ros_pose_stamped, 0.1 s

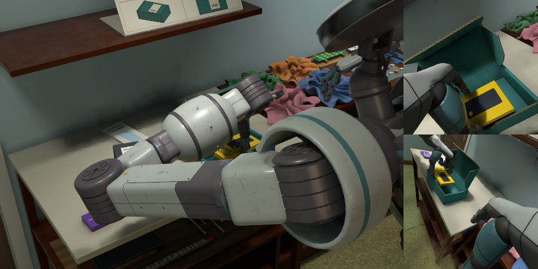R 524 -433 980, -13 6 -99, 79 61 -7, 119, tips 21 -14 152, 30 125 155, 5 130 154. L 615 -44 907, 1 -8 -100, -100 -7 0, 50, tips 21 -9 154, 22 -104 155, 8 -55 79. Base. Camera -398 752 1732, 71 -48 -52, -57 -82 -2
right_pose: {position: {x: 0.5238, y: -0.4332, z: 0.9805}, orientation: {x: -0.443, y: -0.893, z: 0.001, w: 0.073}}
right_gripper: {position: 0.1190}
right_thumb: {thumb_x: 0.0212, thumb_y: -0.0140, thumb_z: 0.1517}
right_index: {index_x: 0.0298, index_y: 0.1253, index_z: 0.1549}
right_middle: {middle_x: 0.0052, middle_y: 0.1297, middle_z: 0.1542}
left_pose: {position: {x: 0.6154, y: -0.0437, z: 0.9073}, orientation: {x: 0.731, y: -0.681, z: 0.030, w: 0.027}}
left_gripper: {position: 0.0502}
left_thumb: {thumb_x: 0.0210, thumb_y: -0.0090, thumb_z: 0.1536}
left_index: {index_x: 0.0216, index_y: -0.1041, index_z: 0.1548}
left_middle: {middle_x: 0.0085, middle_y: -0.0550, middle_z: 0.0791}
base: {forward: 0.0000, left: 0.0000, turn_left: 0.000}

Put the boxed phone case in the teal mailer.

right_pose: {position: {x: 0.5238, y: -0.4329, z: 0.9807}, orientation: {x: -0.443, y: -0.893, z: -0.001, w: 0.073}}
right_thumb: {thumb_x: 0.0212, thumb_y: -0.0142, thumb_z: 0.1519}
right_index: {index_x: 0.0299, index_y: 0.1295, index_z: 0.1534}
right_middle: {middle_x: 0.0053, middle_y: 0.1292, middle_z: 0.1541}
left_pose: {position: {x: 0.6440, y: -0.0615, z: 0.9054}, orientation: {x: 0.730, y: -0.682, z: 0.034, w: 0.026}}
left_gripper: {position: 0.0352}
left_thumb: {thumb_x: 0.0215, thumb_y: -0.0186, thumb_z: 0.1536}
left_index: {index_x: 0.0220, index_y: -0.0954, index_z: 0.1548}
left_middle: {middle_x: 0.0085, middle_y: -0.0551, middle_z: 0.0790}
base: {forward: -0.0001, left: -0.0001, turn_left: 0.000}
